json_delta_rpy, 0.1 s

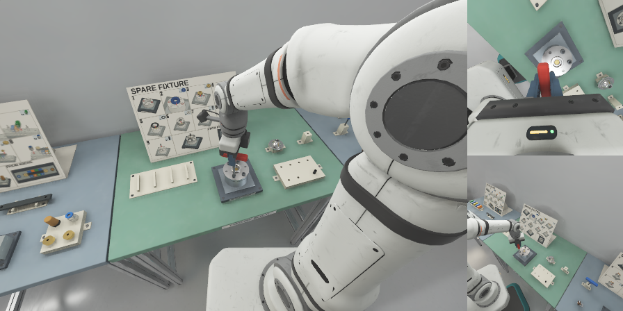R 387 150 1021, 0 0 -100, 96 -27 0, 17. Camera 1 150 1489, 65 0 -76, 0 -100 0

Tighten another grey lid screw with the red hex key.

{"arm": {"position": {"x": -0.1, "y": -0.1, "z": 0.0}, "rotation": {"roll": 0.2, "pitch": -0.3, "yaw": -11.8}, "grip": 0.00}}
